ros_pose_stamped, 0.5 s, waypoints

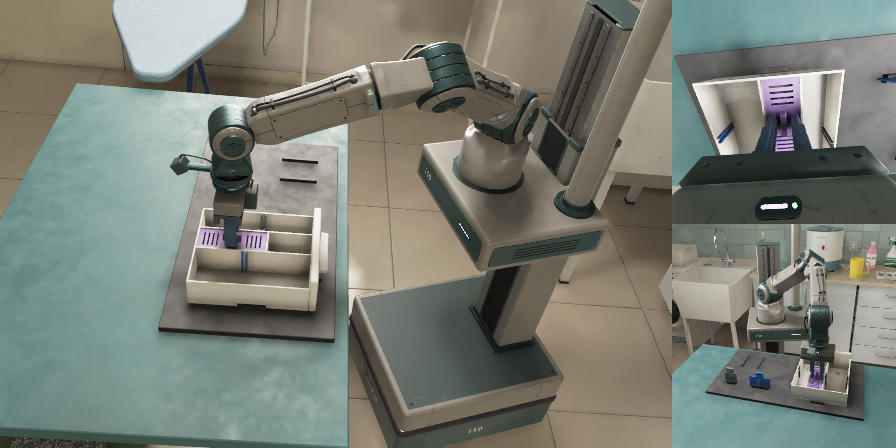R 677 154 78, 1 0 -100, -31 -95 0, 20. Camera 842 1051 943, -28 -69 -67, -95 30 9
pose: {position: {x: 0.6775, y: 0.1543, z: 0.0783}, orientation: {x: -0.988, y: 0.157, z: -0.004, w: 0.002}}
gripper: {position: 0.0198}

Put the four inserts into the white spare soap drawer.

pose: {position: {x: 0.6761, y: 0.1451, z: 0.1067}, orientation: {x: -0.995, y: 0.101, z: -0.004, w: 0.002}}
gripper: {position: 0.0238}
